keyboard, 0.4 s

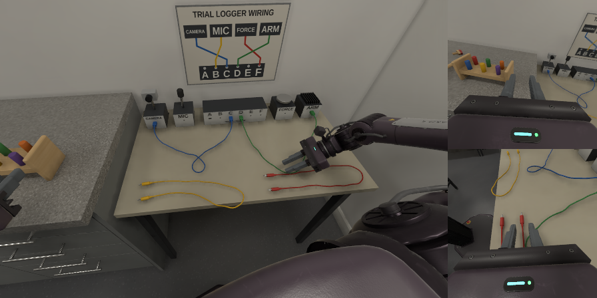R 227 539 408, -79 61 -6, -8 0 100, 26. L -436 318 211, -24 23 94, 97 -1 25, 29. Base. Head -26 48. Camera 595, 0 74 67, 100 0 0

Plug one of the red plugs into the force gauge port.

R> a9 f5 s1
